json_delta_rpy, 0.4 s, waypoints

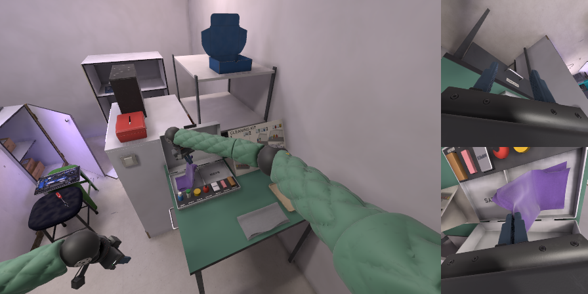R 925 29 167, 7 -30 -95, -21 93 -31, 3. L 486 304 141, 28 -12 -95, 67 73 11, 60. Base. Head -10 37. Camera 150 -9 853, 78 -14 -61, -17 -98 1

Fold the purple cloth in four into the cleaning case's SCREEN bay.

{"right": {"position": {"x": -0.6, "y": 11.0, "z": -53.9}, "rotation": {"roll": 0.3, "pitch": 0.2, "yaw": 0.0}, "grip": 0.00}, "left": {"position": {"x": 0.1, "y": -0.1, "z": 0.1}}, "base": {"forward": 0.1, "left": 0.1, "turn_left": 0.0}}
